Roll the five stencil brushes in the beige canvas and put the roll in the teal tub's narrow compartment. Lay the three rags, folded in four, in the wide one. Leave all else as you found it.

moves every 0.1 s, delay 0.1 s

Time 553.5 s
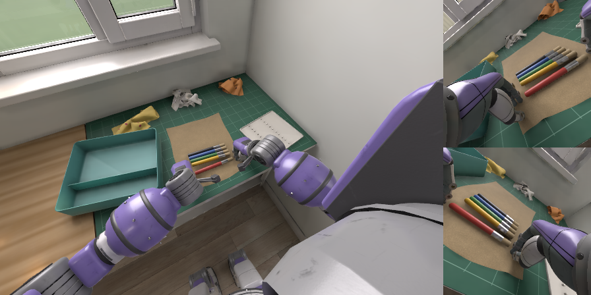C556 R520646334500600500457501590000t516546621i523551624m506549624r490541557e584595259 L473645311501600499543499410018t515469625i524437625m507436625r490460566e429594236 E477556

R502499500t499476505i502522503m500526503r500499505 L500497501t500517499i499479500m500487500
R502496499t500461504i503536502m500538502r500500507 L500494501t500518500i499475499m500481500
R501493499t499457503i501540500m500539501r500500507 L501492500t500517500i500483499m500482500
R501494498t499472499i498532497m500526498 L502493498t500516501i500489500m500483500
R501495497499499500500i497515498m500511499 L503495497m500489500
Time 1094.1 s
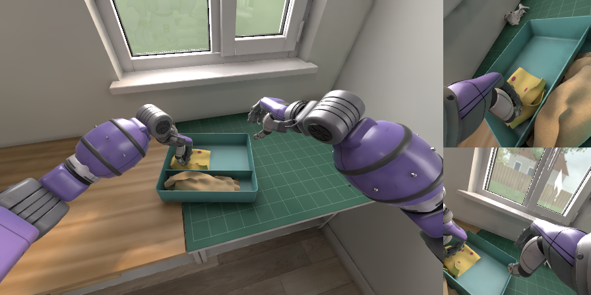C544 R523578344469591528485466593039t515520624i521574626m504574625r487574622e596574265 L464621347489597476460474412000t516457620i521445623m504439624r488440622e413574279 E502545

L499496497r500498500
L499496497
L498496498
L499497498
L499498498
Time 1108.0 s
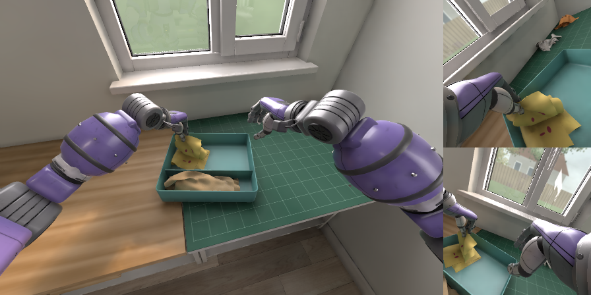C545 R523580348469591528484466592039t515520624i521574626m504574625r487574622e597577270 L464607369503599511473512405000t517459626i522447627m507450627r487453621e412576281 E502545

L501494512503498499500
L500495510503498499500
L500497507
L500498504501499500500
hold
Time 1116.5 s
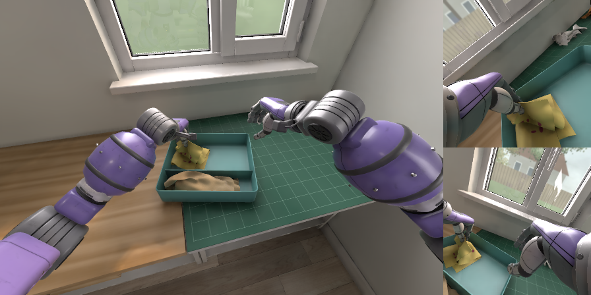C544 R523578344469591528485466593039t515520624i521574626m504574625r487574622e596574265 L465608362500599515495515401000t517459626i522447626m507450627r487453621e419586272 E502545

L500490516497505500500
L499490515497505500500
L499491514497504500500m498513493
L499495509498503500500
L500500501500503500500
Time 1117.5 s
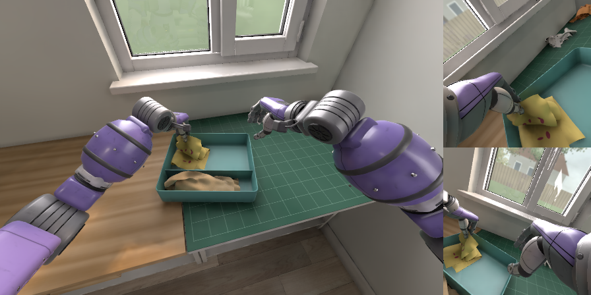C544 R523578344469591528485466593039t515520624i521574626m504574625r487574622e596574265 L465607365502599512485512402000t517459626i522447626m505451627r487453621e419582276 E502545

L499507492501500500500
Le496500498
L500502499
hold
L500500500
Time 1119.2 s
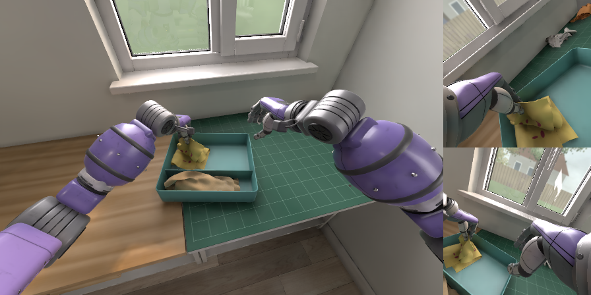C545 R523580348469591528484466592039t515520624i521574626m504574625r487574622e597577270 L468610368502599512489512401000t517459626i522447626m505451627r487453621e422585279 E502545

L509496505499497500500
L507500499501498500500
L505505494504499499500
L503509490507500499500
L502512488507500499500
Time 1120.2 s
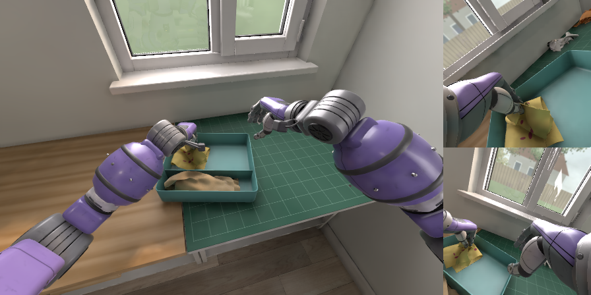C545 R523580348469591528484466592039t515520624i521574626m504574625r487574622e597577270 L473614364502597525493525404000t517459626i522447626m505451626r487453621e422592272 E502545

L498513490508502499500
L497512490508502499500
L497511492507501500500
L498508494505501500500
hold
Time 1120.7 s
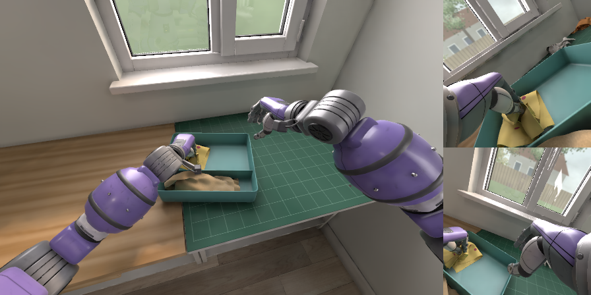C545 R523580348469591528484466592039t515520624i521574626m504574625r487574622e597577270 L471621360504592539491539408000t517459626i522447626m505451626r487453621e419597262 E502545

L500502499
hold
hold
L498500501
L496500501
L494501501
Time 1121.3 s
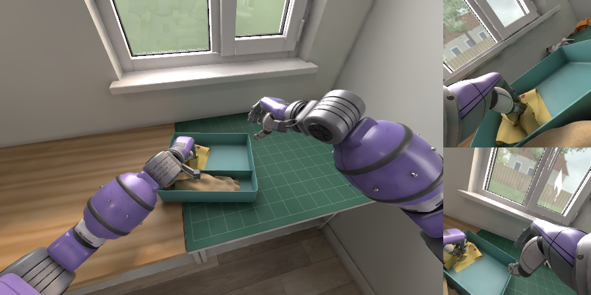C545 R523580348469591528484466592039t515520624i521574626m504574625r487574622e597577270 L471622359504591540490541409000t517459626i522447626m505451626r487453621e418598260 E502545

L492501501500501500500e491495500
L491501502
L490501502500501500500
L491502502500501500500
L491502501500501500500
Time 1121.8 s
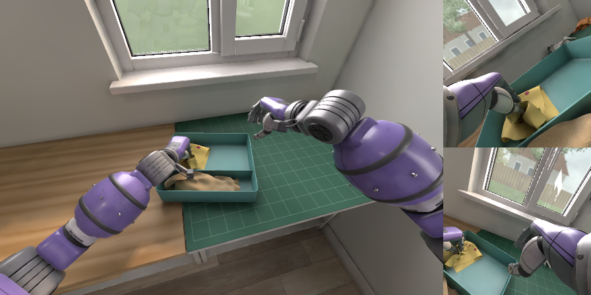C545 R523580348469591528484466592039t515520624i521574626m504574625r487574622e597577270 L467622360505591540489541409000t517459626i522447626m505451626r487453621e415596260 E502545

L491501501500501500500
L491501502500501500500
L493501502
L496500501500501500500
L498500500
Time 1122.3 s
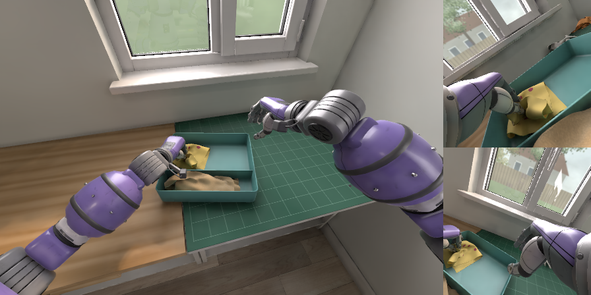C545 R523580348469591528484466592039t515520624i521574626m504574625r487574622e597577270 L463623361505591540488541410000t517459626i522447626m505451626r487453621e412594259 E502545

hold
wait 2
L500501499
L500501498499500500500
L500502497498500500500
L500502496498500500500
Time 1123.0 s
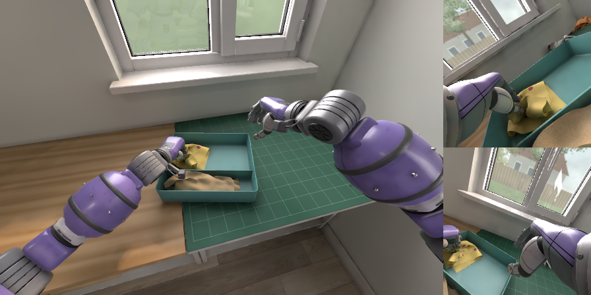C545 R523580348469591528484466592039t515520624i521574626m504574625r487574622e597577270 L462623360505592539487540409000t517459626i522447626m505451626r487453621e411594259 E502545

L500502496498500500500
hold
L500500499
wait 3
L500500500498500501500t503464483i497522490m500510494r500498501
L500500499497500501500t500482492i498509496m499500497r499492501
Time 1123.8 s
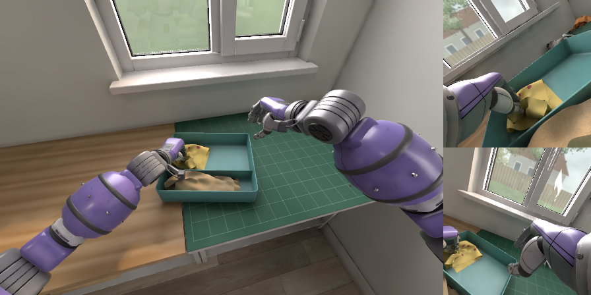C545 R523580348469591528484466592039t515520624i521574626m504574625r487574622e597577270 L462624359505593537487538408000t517459626i522447626m505451626r487453621e410594258 E502545

L500500499495500501500t499504498i499494499m498490499r500488500
L500501498493500501500t498513499i499488500m499486499r500485500
L500500499492500501500t499514499i500486500m499486500
L500500499492500501500i500492499m499492500
L500499499492500501500t500503500i500499499m499498500
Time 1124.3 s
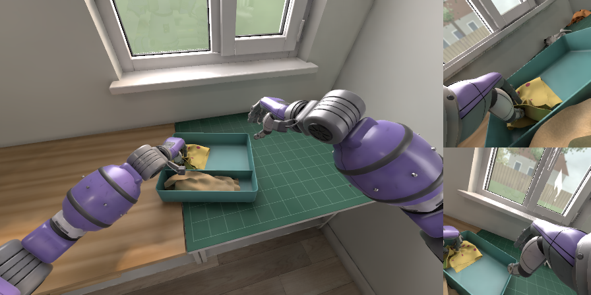C545 R523580348469591528484466592039t515520624i521574626m504574625r487574622e597577270 L462624358504596528487528405016t515468625i521436626m505437625r487437622e410592262 E502545

L500500498492500501500i500502499
L500500498493500501500t500499500
L500500498493500501500i500501500
L500499499492500501500
L500498498492500501500
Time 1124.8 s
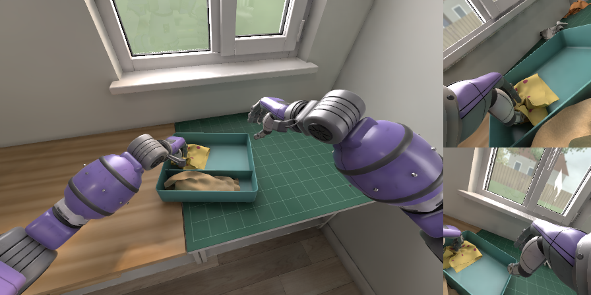C545 R523580348469591528484466592039t515520624i521574626m504574625r487574622e597577270 L462624356502599515486515402021t515471624i521435625m504435625r487436622e411589266 E502545

L500498498492500502500
L499499497492500502500
L499498498492500501500
L499498497492500501500e501492509
L500498498492500501500
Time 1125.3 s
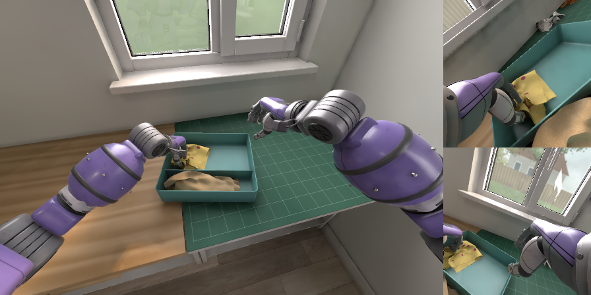C545 R523580348469591528484466592039t515520624i521574626m504574625r487574622e597577270 L462624354500600501486501401020t515471624i521436625m504435625r487436622e412587271 E502545

L500499498493500501500
L500499498493500501500
L500498497493500501500
L500498498494500501500
L500500499495500501500
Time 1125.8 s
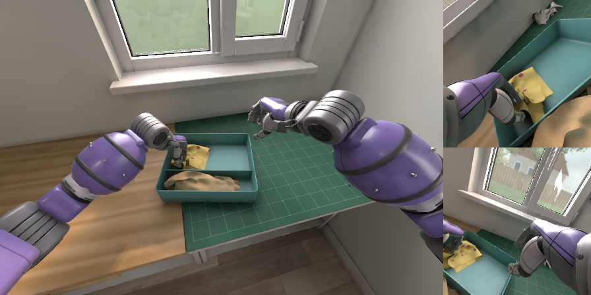C544 R523578344469591528485466593039t515520624i521574626m504574625r487574622e595574265 L461621349498599487485487402020t515471624i521436625m504435625r487436622e413582272 E502545

hold
hold
L500500499
hold
hold
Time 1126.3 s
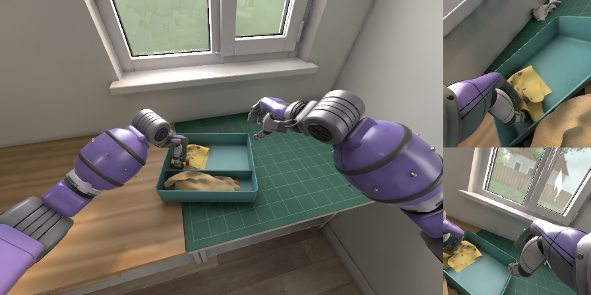C544 R523578344469591528485466593039t515520624i521574626m504574625r487574622e595574265 L461620348497599483485483403020t515471624i521436625m504435625r487436622e414581274 E502545

L499496500500500499500
L498490500501500498500
L497483501502500496500
L496478501502501495500
L496475500502501495500
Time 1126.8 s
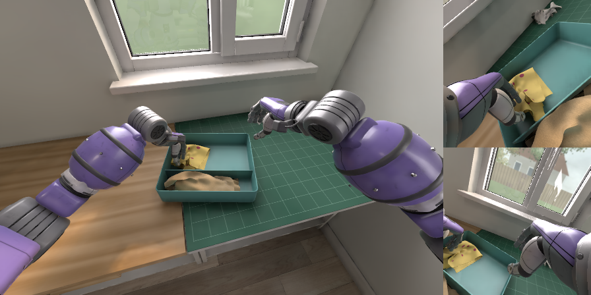C544 R523578344469591528485466593039t515520624i521574626m504574625r487574622e595574265 L460617348500599484485485402020t515471624i521436625m504435625r487436622e412580273 E502545

L496475500502501495500
L496475500502500494500
L497476500502500494500
L497481500501501496500
L497487501501501498500
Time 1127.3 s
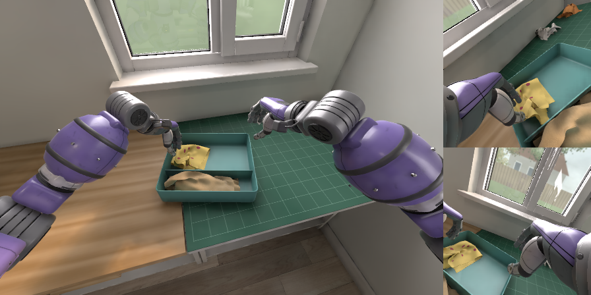C544 R523578344469591528485466593039t515520624i521574626m504574625r487574622e595574265 L459604349510599488483490402020t515471624i521436625m504435625r487436622e408577272 E502545

L499493501
L500498500500500499500
hold
hold
L501503501501499501500t500503500i500497500m500497500r500496500
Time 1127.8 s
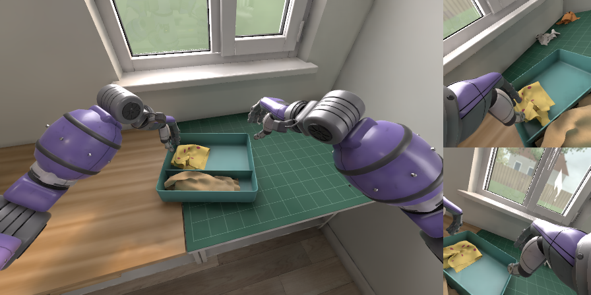C544 R523578344469591528485466593039t515520624i521574626m504574625r487574622e595574265 L458600349512599489481491402020t515471624i521436625m504435625r487436622e407576273 E502545

L501507502501499502500t500509500i500491500m500491500r500490500
L502512503501499503500t500514500i500486500m500486500r501490500
L503516504501498504500r500489500
L504518504502498505500
L503517504502498505500i500498500
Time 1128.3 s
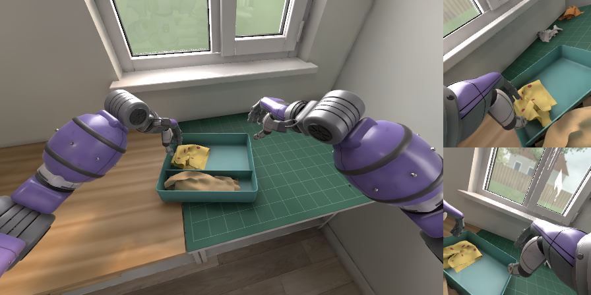C544 R523578344469591528485466593039t515520624i521574626m504574625r487574622e596574265 L459605350508599490484492402045t515483624i521423625m504423625r488425622e409578273 E502545

L503518503502498504500
L503517504502498504500
L502517503502498504500
L502516503502499503500
L501516501501499502500
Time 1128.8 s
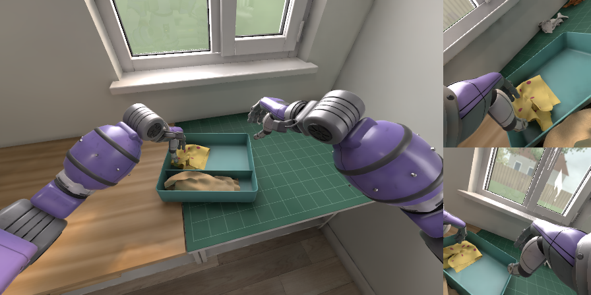C544 R523578344469591528485466593039t515520624i521574626m504574625r487574622e596574265 L460614352501600494488494401049t515485624i521421625m504421625r487421622e412581272 E502545

L501515501
L500515500
L500514500
L500511500
L500508500
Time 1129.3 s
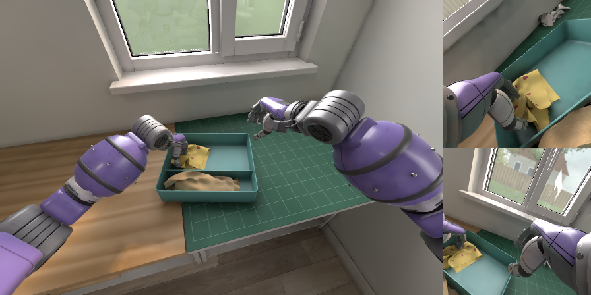C544 R523578344469591528485466593039t515520624i521574626m504574625r487574622e595574265 L460622353499600495489495401049t515485624i521421625m504421625r487421622e413583271 E502545

L500504500
hold
hold
L500500500t500496500i500503500m500503500r500503500
Lt500494500i500505500m500505500r500506500
hold
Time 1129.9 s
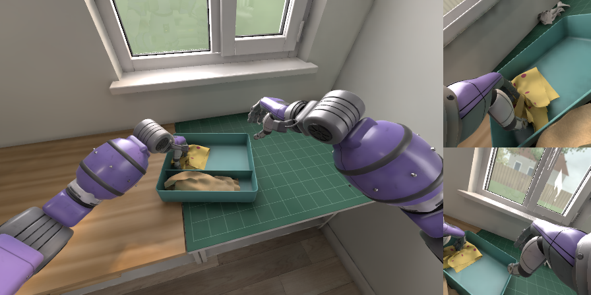C544 R523578344469591528485466593039t515520624i521574626m504574625r487574622e595574265 L460624353499600495489495401046t515484624i521423625m504422625r487422622e414584270 E502545

Lt500496500i500505500m500505500r500506499
Lt500496500i500505500m500505500r500506499
Li500505500m500505500r500506500
Lt500496500i500505500m500505500
Lt500496500i500505500m500505500r500505500
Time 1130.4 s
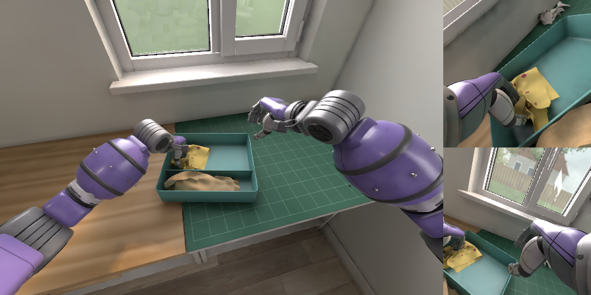C544 R523578344469591528485466593039t515520624i521574626m504574625r487574622e595574265 L460624353499600495489495401032t515477624i521430625m504430625r487432622e414584270 E502545

Lt500496500i500505500m500505500r500505500
Lt500496500i500505500m500505500r500505500
Lt500496500i500505500m500505500r500505500
Lt500495500i500505500m500505500r500505500
Lt500495500i500505500m500505500r500505500
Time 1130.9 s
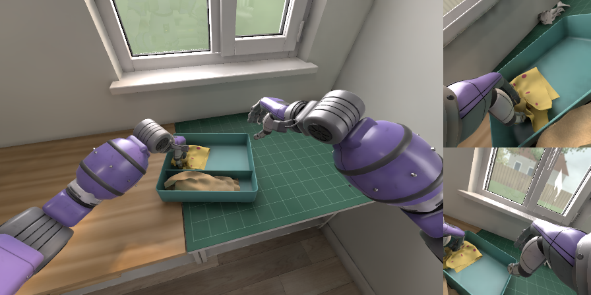C544 R523578344469591528485466593039t515520624i521574626m504574625r487574622e595574265 L460624353499600495489495401018t515472624i521438625m504438625r487439622e414584270 E502545

Lt500495500i500505500m500505500r500505500
Lt500495500i500505500m500505500r500505500
Lt499495500i500506500m500505500r500506500
Lt499495500i500506500m500505500r500506500
Lt500495500i500506500m500505500r500506500
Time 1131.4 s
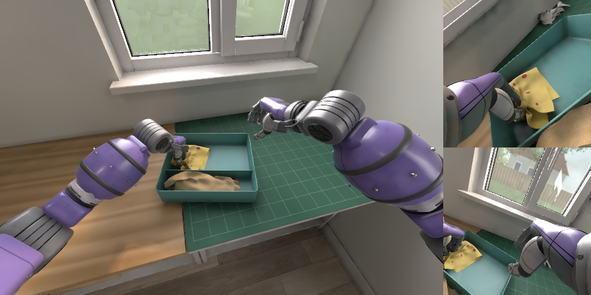C544 R523578344469591528485466593039t515520624i521574626m504574625r487574622e595574265 L460624353499600495489495401003t515464625i521446626m504446625r487447622e414584270 E502545

Lt500494500i500506499m500506500r500505500
Lt500493499i500506498m500506499
Lt500494499i500504499m500502499
Lt502482494i499511496m501506497
Lt503470487i497518492m501510495
Lt505462481i496523489m501513493
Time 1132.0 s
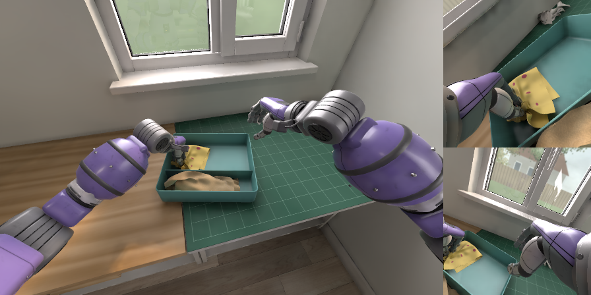C544 R523578344469591528485466593039t515520624i521574626m504574625r487574622e595574265 L460624353499600495489495401000t515463626i522449626m503449627r487453622e414584270 E502545

Lt504461481
hold
L500501500
Lm503510494
hold
